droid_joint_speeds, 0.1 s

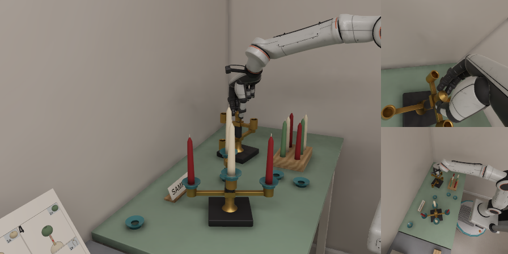R joints 4 20 88 -44 53 39, 737 -110 192, 1 0 -100, 76 -65 0, 24, tips 20 45 176, 35 89 179, 9 91 179, -14 61 80, -31 59 72. Torso joints 368. Base. Camera 112 1088 627, 55 -76 -34, -82 -58 -3

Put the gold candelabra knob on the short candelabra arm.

[0.23, -0.03, 0.01, 1.02, -0.37, -1.58, 0.78, -0.001, -0.024, 0.000, -0.001, 0.028, -0.004, 0.000, 0.022, -0.003, 0.000, 0.000, 0.000, 0.000, 0.000, 0.000, 0.000, 0.000, 0.000, 0.00]
